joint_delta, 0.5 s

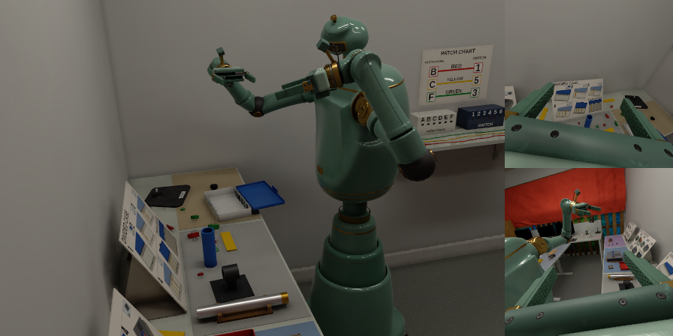R joints 64 34 -26 100 -76 87 -67, 432 -88 1353, -17 98 -7, 98 18 5, 110. L joints 19 73 44 124 -111 90 -19, 395 387 1403, 88 -37 -29, -41 -91 -5, 110. Torso joints 399. Base. Camera 722 1545 1658, -18 -91 -36, -98 22 -5

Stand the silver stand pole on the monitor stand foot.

R499501501503500499502500 L500499503501499502499500 B560573634
